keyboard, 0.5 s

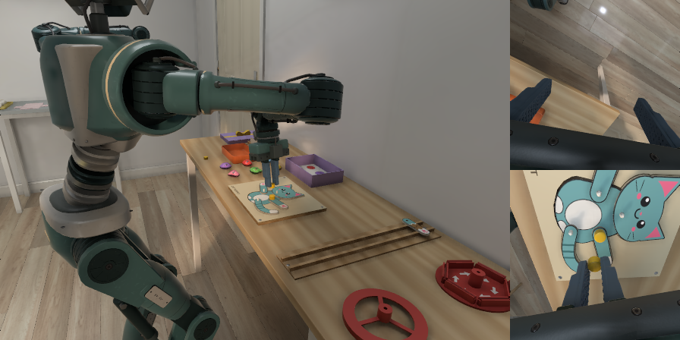R 53 394 893, 10 98 -15, 83 0 56, 16. L -428 202 1339, 0 100 0, -64 0 77, 110. Base. Camera 469, 0 37 93, 100 -1 0

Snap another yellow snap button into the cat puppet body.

R> a35 f30 w7 e8 x16
